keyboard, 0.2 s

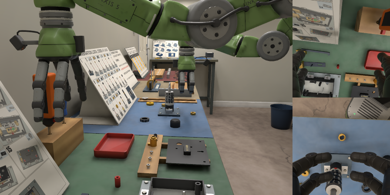R 157 215 998, 0 100 0, -6 0 -100, 29, tips 19 -22 131, 18 22 131, -18 22 131, -18 -22 131. L -168 128 496, 0 100 0, 4 0 100, 126, tips 18 74 147, 18 -74 147, -18 -74 147, -18 74 147. Base. Camera 306, 0 23 97, 100 1 0

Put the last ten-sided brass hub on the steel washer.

R> d9 f35 s3 q3 x1
